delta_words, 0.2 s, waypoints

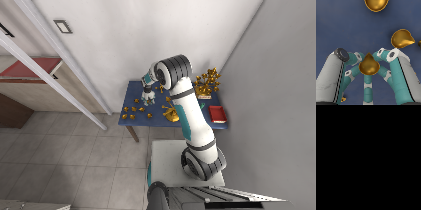R -79 783 551, 0 100 0, -73 0 69, 34, tips 0 -25 146, 25 -9 146, 15 20 146, -14 19 146, -21 -6 146. Base. Camera 845, 0 84 55, 100 0 0

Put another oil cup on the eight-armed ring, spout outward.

R right 22 up 26 near 36 tipnear 1 ccw 2 close 15t500509496i485506493m492489494r509487493l515504493 B500500500
